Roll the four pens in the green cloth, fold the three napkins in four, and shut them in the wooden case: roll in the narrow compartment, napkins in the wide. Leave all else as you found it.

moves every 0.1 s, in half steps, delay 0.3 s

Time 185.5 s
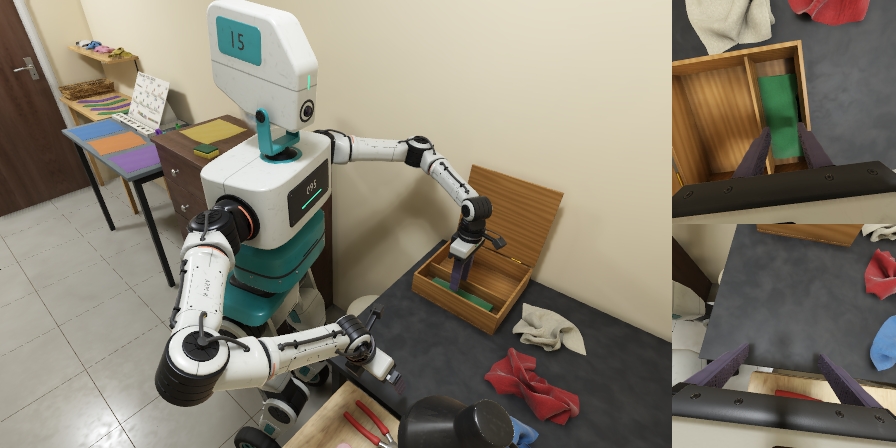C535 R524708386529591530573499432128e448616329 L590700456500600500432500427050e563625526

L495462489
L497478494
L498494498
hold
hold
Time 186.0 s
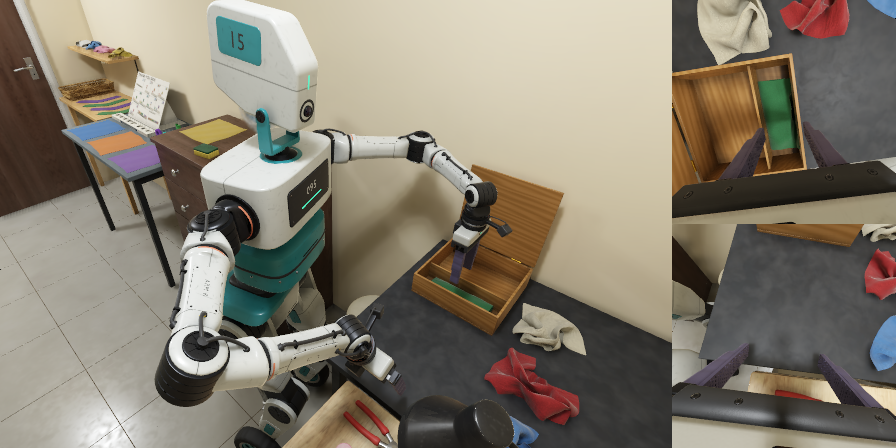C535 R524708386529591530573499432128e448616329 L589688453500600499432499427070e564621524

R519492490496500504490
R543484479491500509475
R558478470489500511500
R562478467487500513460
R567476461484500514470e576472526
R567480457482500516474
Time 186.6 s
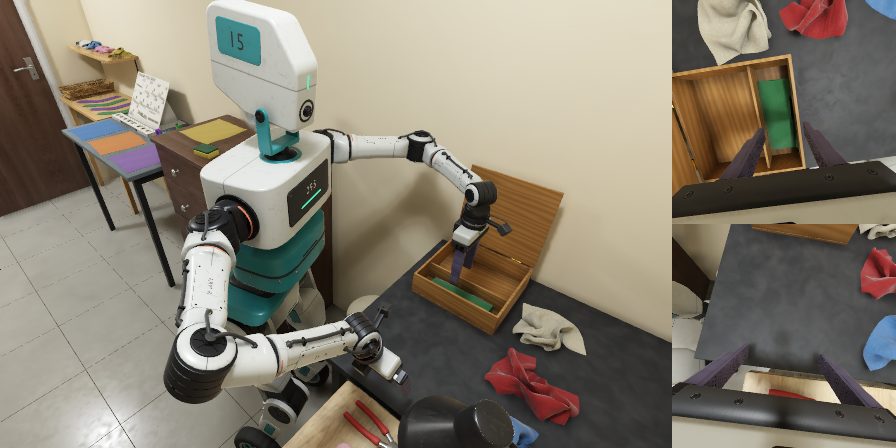C535 R529707384526593527573499432128e452614330 L589688453500600500432500427070e564620524

R567486455482500516500
R563492455482500514490
R559498454487500511500
R555502454489500509491
R551504455491500507500
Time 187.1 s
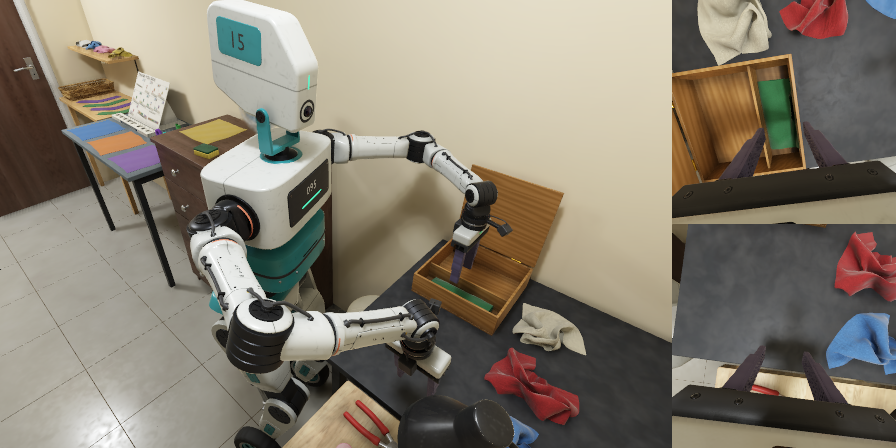C535 R547701374513598513573500432068e473610338 L589688453500600500432500427070e564620524

R545506459491500505492e544512535
R538508462492500503500e537510532
R532512465492500503495e535514532
R523512470494500503500
R517512478496500504500
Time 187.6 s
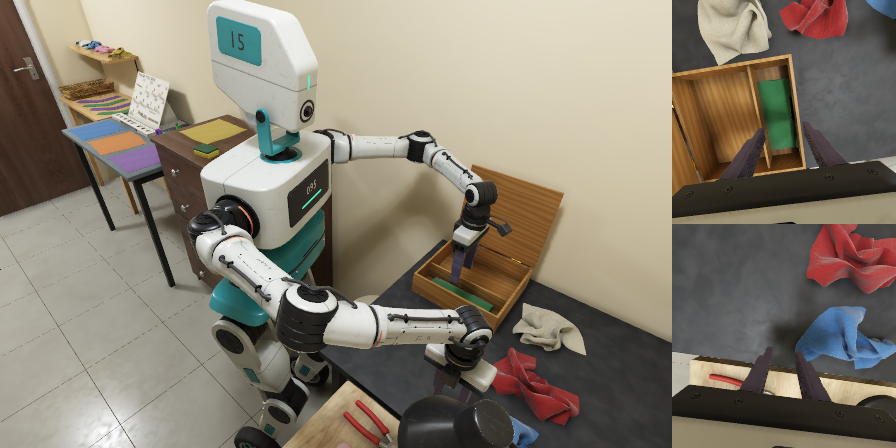C535 R561702362503600504574500432041e488613348 L589688453500600500432500427070e564620524

R511506487
hold
R500500498
hold
hold
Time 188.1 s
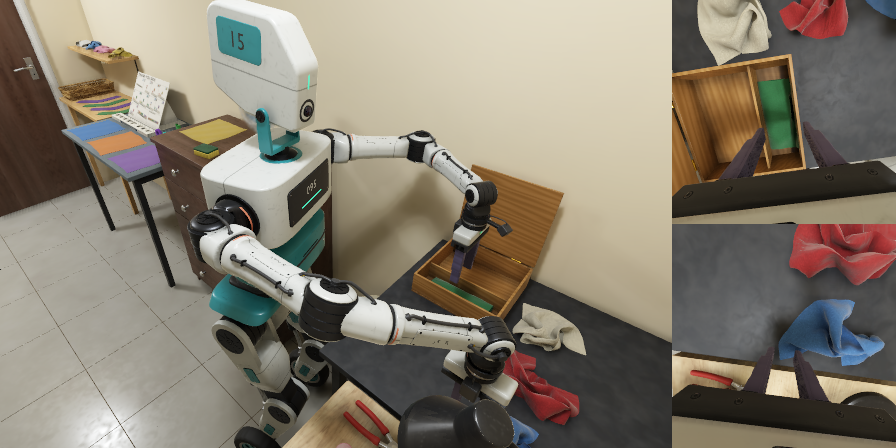C535 R567704356500600500574500432036e495617355 L589688453500600500432500427070e564620524

hold
R501512492
R502524484
R502532480
R504534480
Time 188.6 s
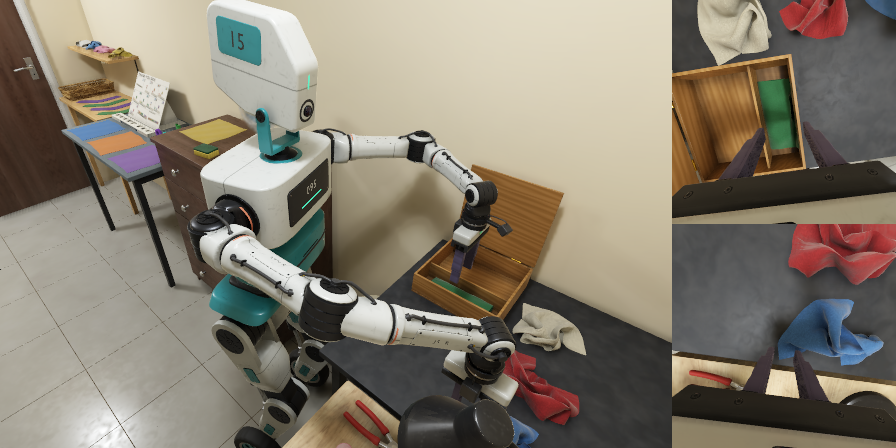C535 R567705355500600499574499432036e495617355 L589688453500600500432499427070e564620524

R504534486
R501532494
R502528498
R500524500
R500518500
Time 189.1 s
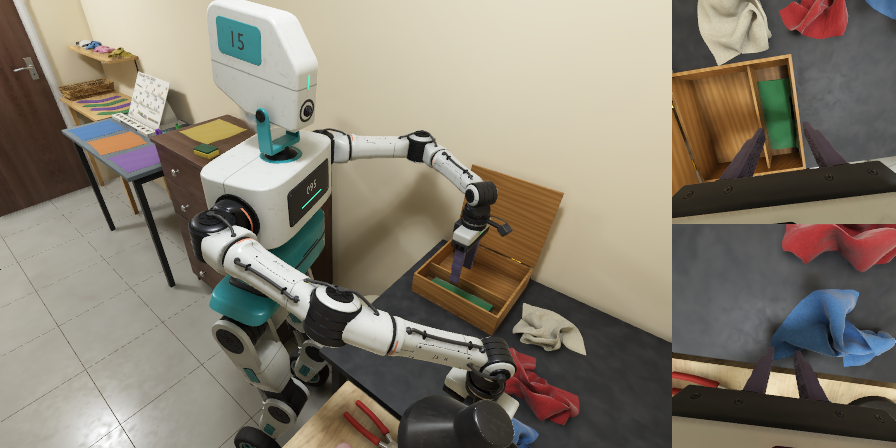C535 R568713351500600500574500432036e496623358 L589688453500600500432499427070e564620524

R500514500
hold
R500502498498500500497
R500500498498500500496
R500500500500500500508
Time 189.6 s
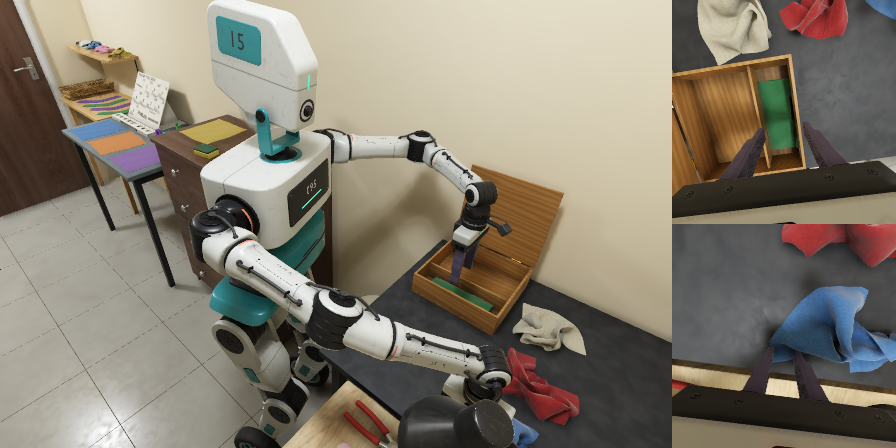C535 R568719351500600499574500432036e497627359 L589688453500600500432499427070e564620524

hold
hold
hold
hold
hold
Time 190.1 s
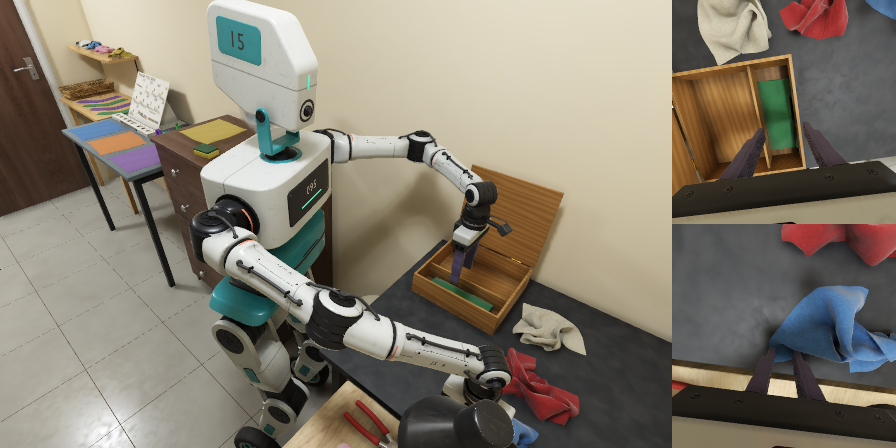C535 R568719351500600499574499432034e497627359 L589688453500600500432499427070e564620524

hold
R500502500
R500504500
R500506500
hold
hold
R500504500500500500494
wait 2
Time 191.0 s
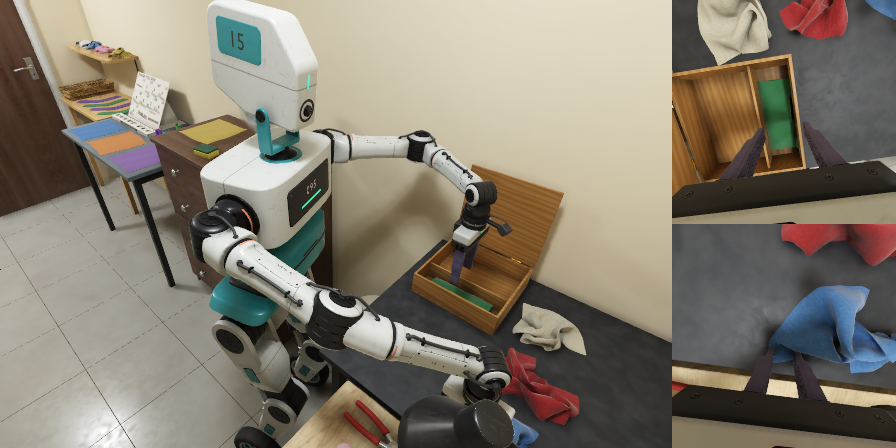C535 R568719351500600499574499432034e497628360 L589688453500600500432499427070e564620524

hold
R500506500
hold
R500506500500500500497
hold
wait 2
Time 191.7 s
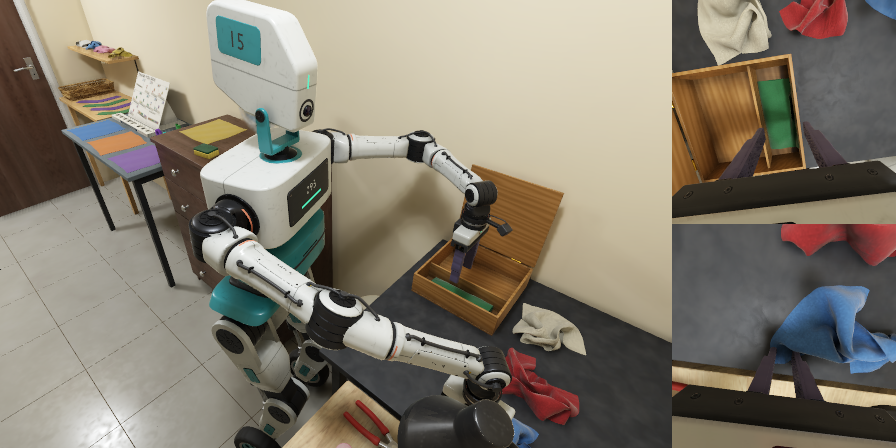C535 R568719351500600499574499432025e497628360 L589688453500600500432499427070e564620524

R500506500500500500495
hold
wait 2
R498506500500500500496
hold
hold
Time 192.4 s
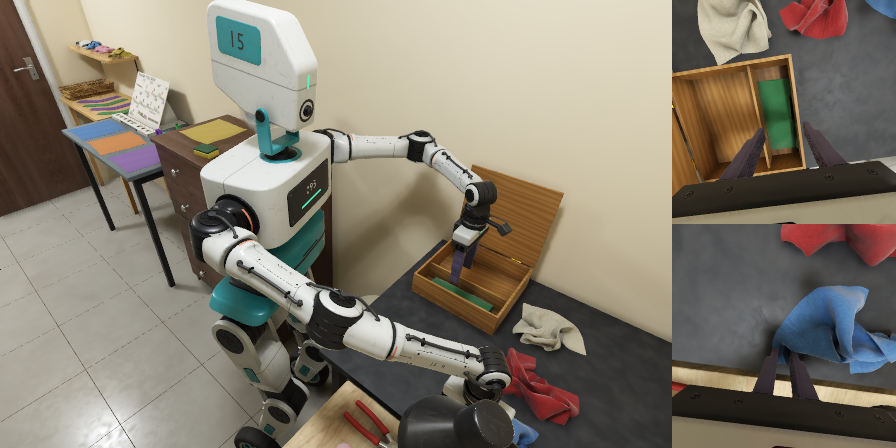C535 R568719351500600499574499432020e497628360 L589688453500600500432499427070e564620524

hold
R498508500500500502495
hold
hold
hold
R498506500498500500497
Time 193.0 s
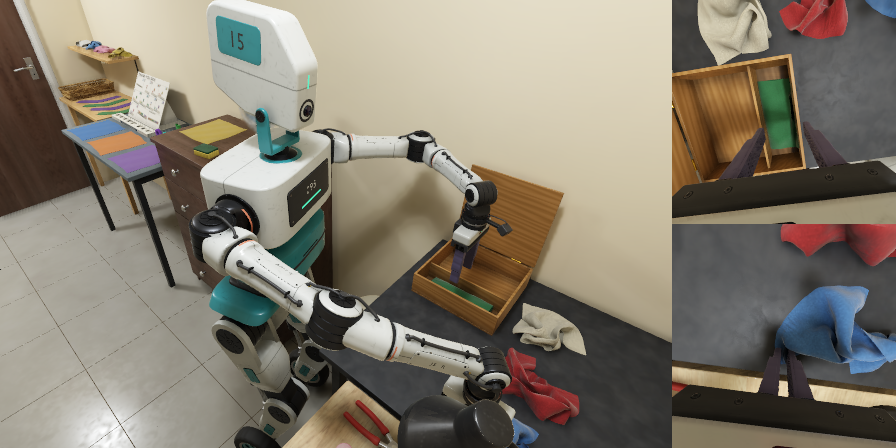C535 R568719351500600500574499432012e497628360 L589688453500600500432499427070e564620524

hold
hold
hold
R500508500500500500497
hold
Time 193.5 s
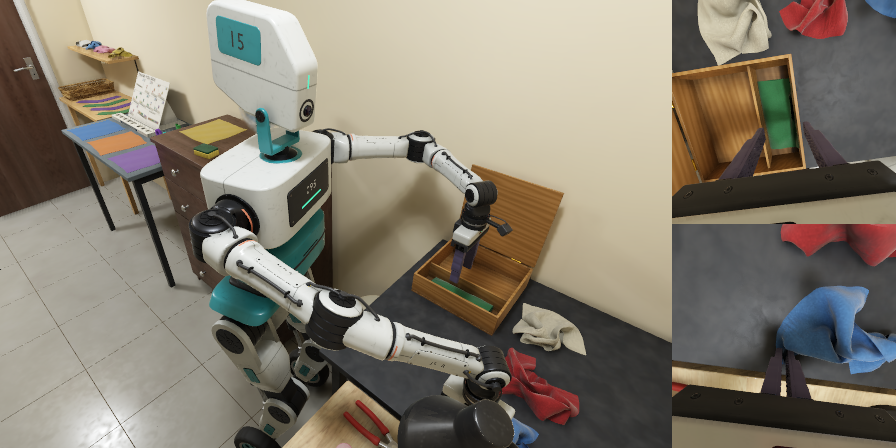C535 R568719351501600499574499432008e497628360 L589688453500600500432499427070e564620524

R498506500500500500505
hold
R498506500500500502495
hold
hold
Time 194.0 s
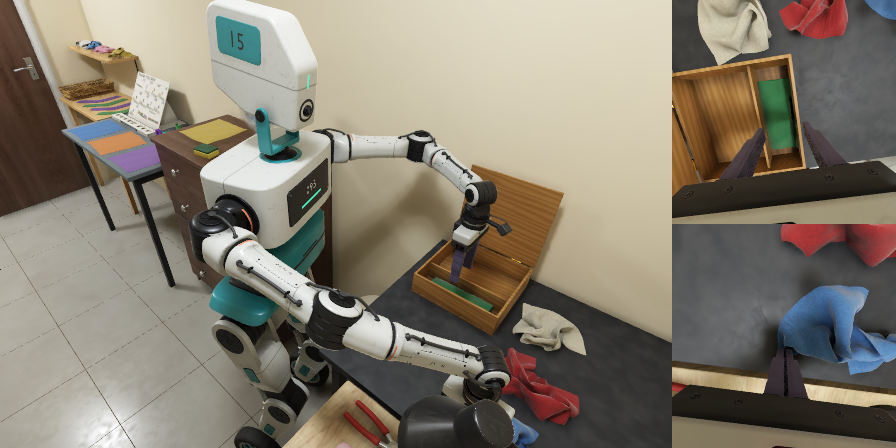C535 R568719351501600499574499432002e497628359 L589688453500600500432499427070e564620524

hold
hold
hold
R498508500
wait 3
R496502504 L498502496500506500497
R493494507 L497500492500510500493
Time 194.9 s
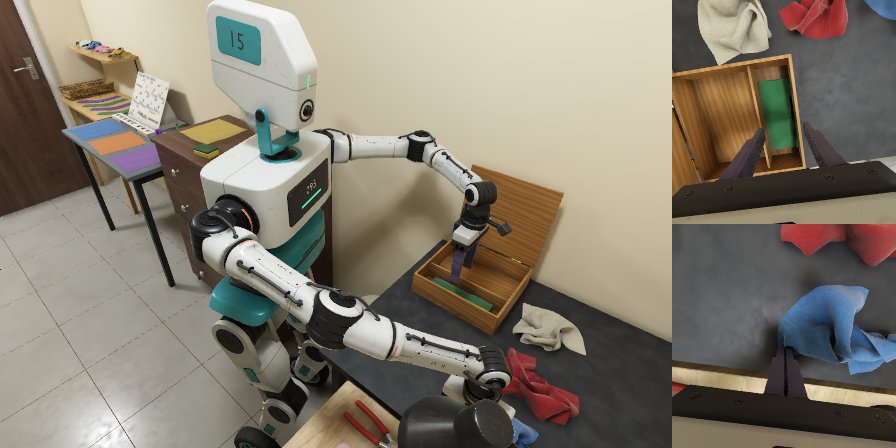C535 R568719351500600499574499432002e497628360 L589688453500600500432499427070e564620524

R491488509502502500500 L493500489500514500500
R491484509 L493500489500516500493
R491486511 L493500489500516500500
R491490511502500502500 L493500489500518500500
R489494513 L493500489500520498500
R488496515 L493500489500524498500e501494492
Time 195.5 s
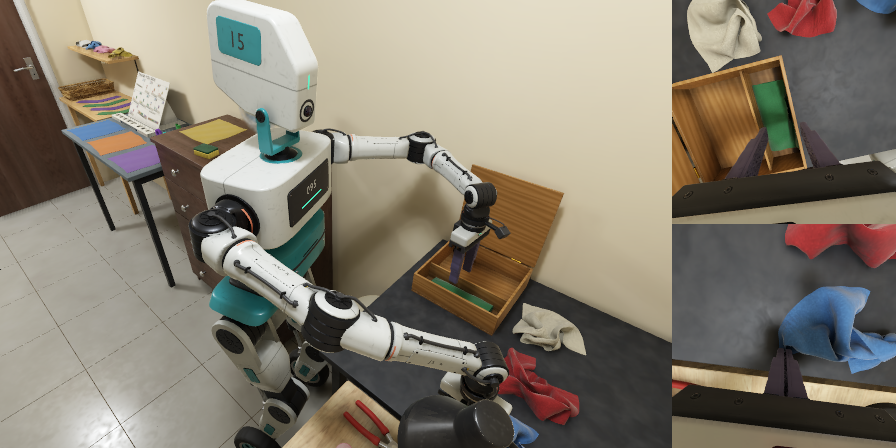C535 R566717352501600499573499432002e495625357 L588688451500600500425499434060e564620522

R486498517 L493500487500526500500e501492488
R486498519 L493500487500526500497
R486498521 L493502487500528500500
R484498520 L493502487500530500495
R481498524 L496502485500530500500
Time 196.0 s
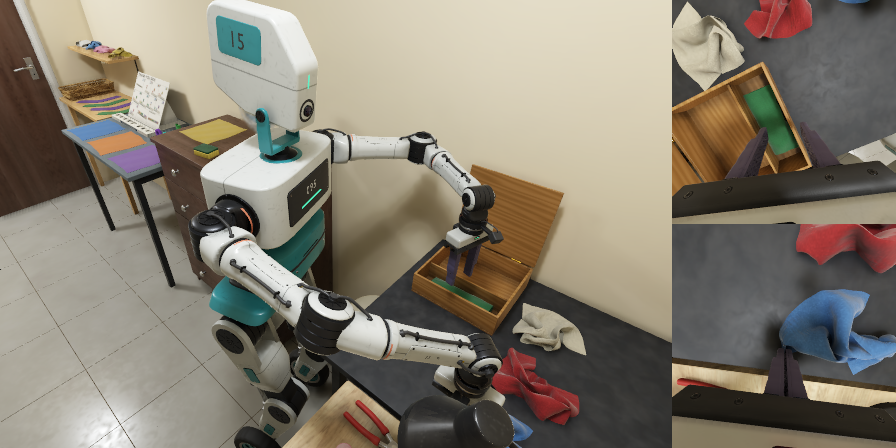C535 R563716356500600500573500432002e493623353 L586688448500600500413500451060e564619520

R481498526 L496502485500530500500
R481498528e495484493 L494504485500532500500
R479500528 L494504485500534500500
R477498528 L494504485500534500500
R477500530 L494504485500536500496
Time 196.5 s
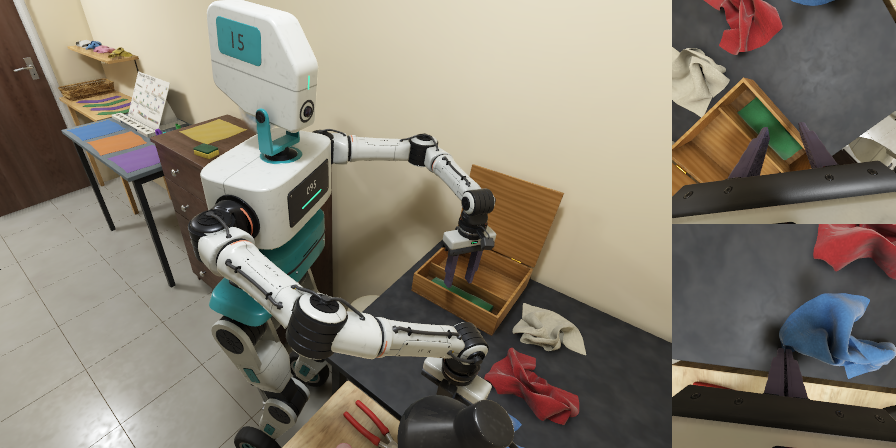C535 R559715362500600500573500432002e490621350 L585689444500600500403500477055e564620516

R476500532 L494502483500536500500
R474500533 L494504485500536500495
R474498533 L494504485500536500500
R474498533 L494504483500536500496
R474500533 L494504483500538500500
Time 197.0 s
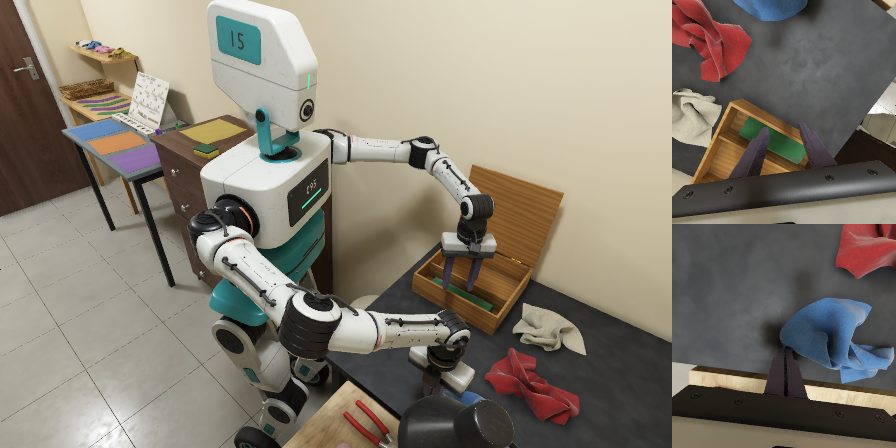C535 R553715370500600500573500432002e487617348 L583690440500600500400500510055e564620512

R474500533e498488498 L494506483500538500500e500494486
R472500533 L492506481498538500500
R472498533 L492504481498538500497
R472500531 L492504481500538500500
R475500529 L492504483500536500500
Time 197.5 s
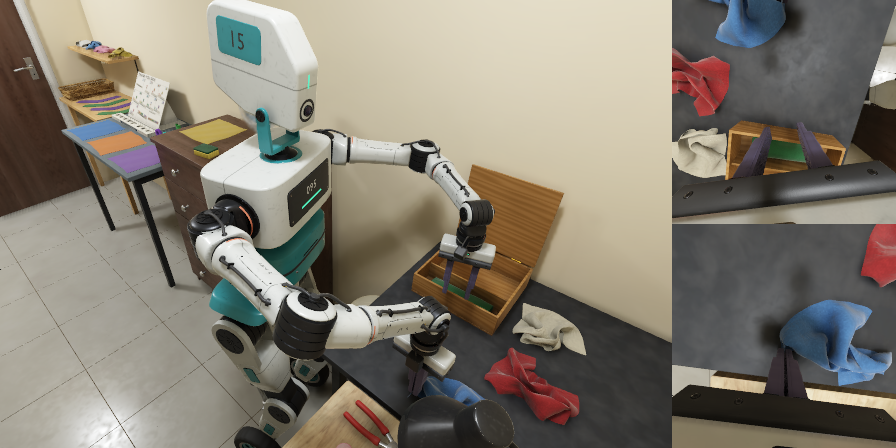C535 R545715379500600500573500432002e486615346 L581691435500600501410500544048e564621508

R475500529 L490506483500536500500
R473500529 L490506481500538500500
R473500527 L490506481500538500500
R473500525 L490504481500536500497
R473500525e502490502 L490504483500534500500
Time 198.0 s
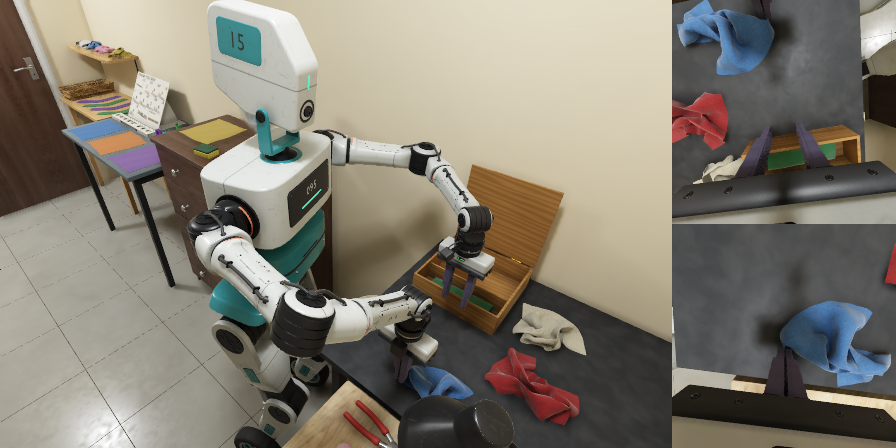C535 R538714388500600500573500432002e485614346 L579692430500600500431500573045e564621504

R473500525 L490506483498534500496
R471500525500500502500 L490506481498534500500
R471500525 L490506481500534500500
R473500523 L490506483500534500500
R474500521 L490506483500532500500
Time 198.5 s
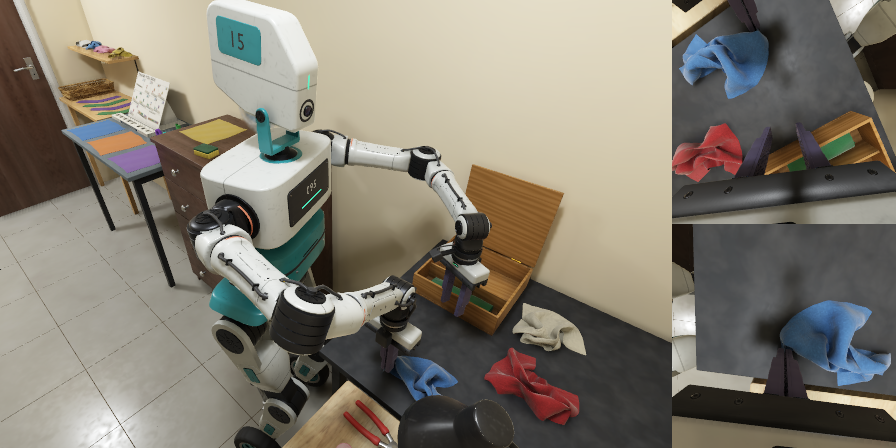C535 R530714395500600500573500432002e485612346 L576694425500600500460500592045e563622499

R474500521 L490506483500530500500e495494487
R476500519 L490506485500530500500
R476500519 L492504485500528498497
R476500519 L492506485500526500500
R478502518 L492506485500526500500
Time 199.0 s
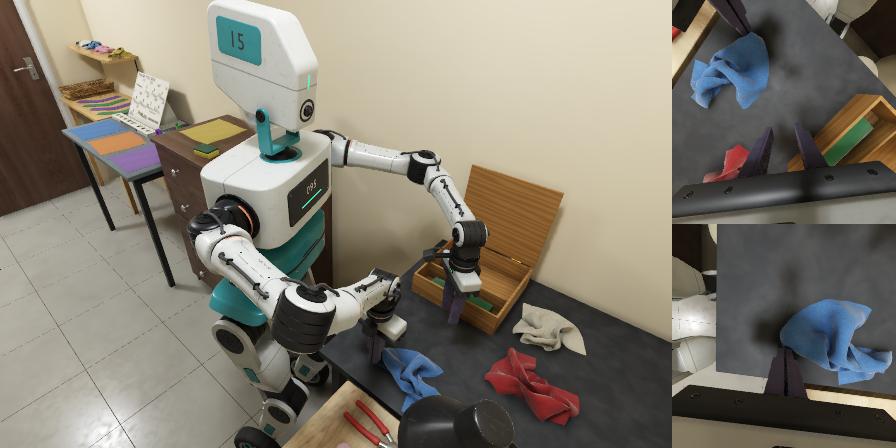C535 R523714401500600500573500432002e485612346 L573696420499600500491500600041e562623494

R478502516 L492504485498524500500
R478500516 L491504487498524500500
R480500514 L491504487500522500500
R480500514e504494502 L491506487500520500500
R483500512 L493506489500520500500
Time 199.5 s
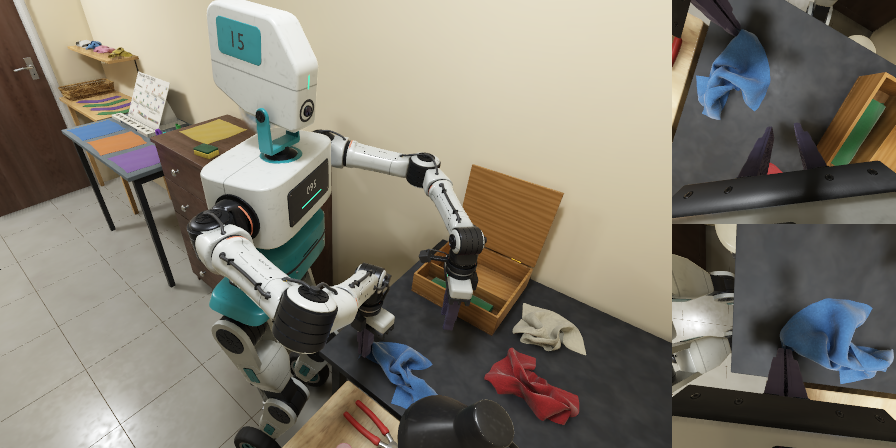C535 R517715406500600500573501432002e486612347 L571697416500600500516500599038e560623490

R485500512 L493504491500518500500
R487500511 L495502491500516500500
L496502496
R498500502
L500500500
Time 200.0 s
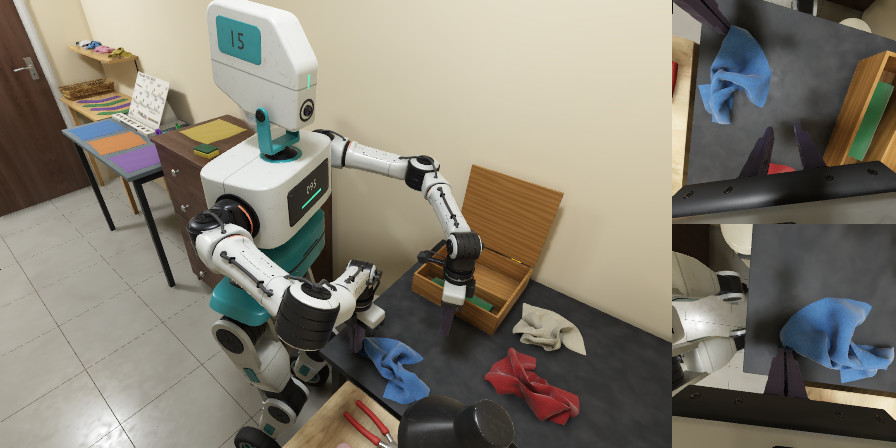C535 R512715410500600500573501432002e487612348 L569698413500600500535500594038e559624487

hold
L498500498500502500500
L487506493500508500500
L471514489500514500500
L458522483500518500500
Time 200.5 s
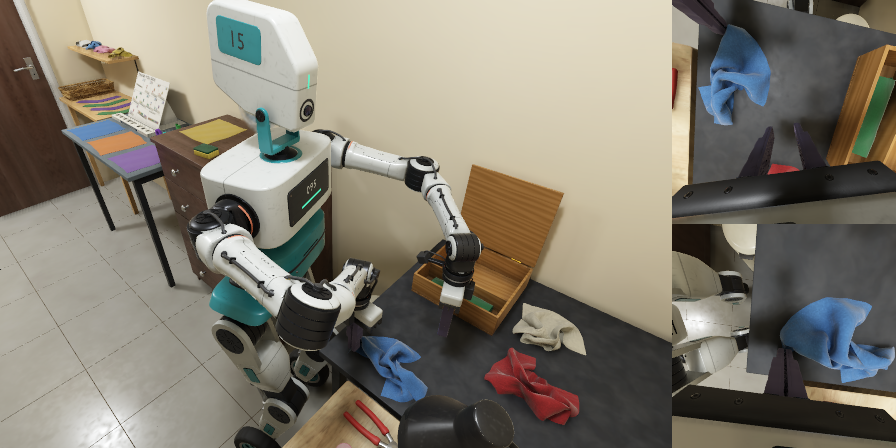C535 R510715410499600500573501432002e487612348 L569698412500600500539500592038e559624486

L454524479500522500500
L450524478500526500500
L450524480500524500503
L456522483500520500500
L466518484500518500500
